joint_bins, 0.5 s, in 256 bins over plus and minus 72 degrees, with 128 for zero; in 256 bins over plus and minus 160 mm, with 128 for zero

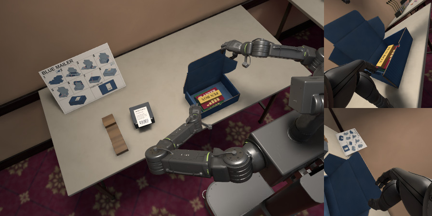R joints 71 45 -65 114 42 -65 40, 581 -111 1105, 34 3 -94, 84 43 32, 36, tips 13 15 105, 18 64 105, 3 64 105, -11 64 102, -23 66 92. L joints 61 52 -101 112 8 -34 68, 471 113 844, 17 -12 -98, -80 56 -21, 81, tips 13 11 103, 18 -89 104, 4 -90 105, -11 -90 102, -23 -88 86. Torso joints 773. Base. Camera -85 491 2112, 48 -15 -87, -45 -89 -9

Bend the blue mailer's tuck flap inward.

128 117 134 109 128 121 148 115 128 128 128 128 128 128 128 128 128 128 128 128 128 128 128 128 128 128 128 128 128 128 231 128 128 128 128 128 128 128 129 127 128 128 128 128 128 128 128 128 128 128
